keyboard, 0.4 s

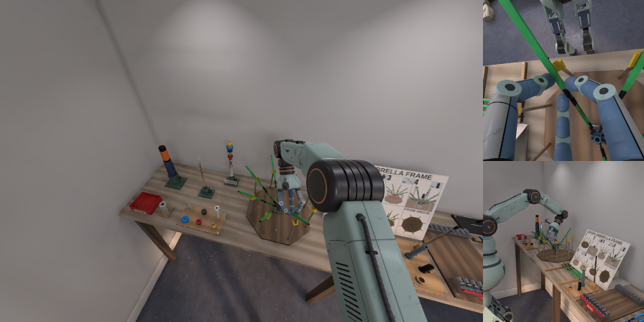R 200 576 344, 11 71 -69, -61 60 52, 19, tips 0 -21 147, 9 5 147, -19 10 147. Base. Camera 740, 0 67 75, 100 0 0

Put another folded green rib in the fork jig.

> a1 f6 x15
